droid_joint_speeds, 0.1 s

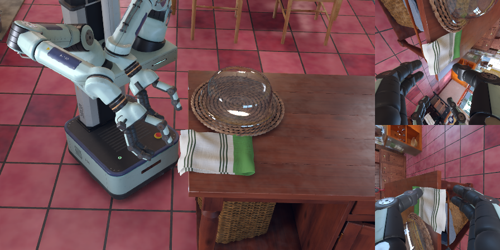R joints 55 41 66 85 140 -42 -13, 786 -373 983, 68 27 -68, -52 -48 -71, 70, tips 0 -47 177, 15 46 178, -15 46 178. L joints -50 63 5 61 -92 83 -92, 675 -237 984, 71 21 -67, 52 48 71, 70, tips 0 47 176, 15 -46 178, -15 -46 178. Torso joints 382. Camera 1575 -1018 2022, -52 52 -68, 67 74 4

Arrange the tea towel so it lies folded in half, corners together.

[0.01, 0.00, 0.00, 0.00, 0.01, 0.00, -0.01, 0.54, 0.000, 0.000, 0.000, 0.000, 0.000, 0.000, 0.000, 0.000, 0.000, -0.02, 0.00, 0.00, -0.01, 0.01, 0.03, -0.02, 0.54, 0.000, 0.000, 0.000, 0.000, 0.000, 0.000, 0.000, 0.000, 0.000, 0.000]
